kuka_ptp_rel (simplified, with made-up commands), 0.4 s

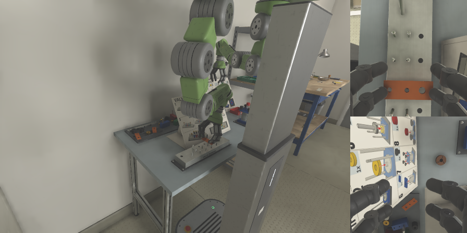R joints 30 -3 84 29 125 141 -83, 482 -431 290, 0 0 -100, -100 3 0, 44, tips 18 -31 146, 18 30 146, -18 30 146, -18 -30 146. L joints -73 -41 50 84 114 148 11, 158 37 89, -1 35 -94, 100 -1 -1, 53, tips 18 34 147, 18 -34 147, -18 -36 147, -18 36 147. Torso joints 845. Base. Camera -329 687 551, 69 -60 -40, -64 -77 4

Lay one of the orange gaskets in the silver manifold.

R: GRIP(44.7)
L: PTP_REL {A1 -0.89, A2 2.13, A3 0.37, A4 -4.32, A5 -2.15, A6 1.64, A7 -0.54}
L: GRIP(52.5)
L: SET_middle({middle_x 0.0, middle_y 1.0, middle_z 0.0})
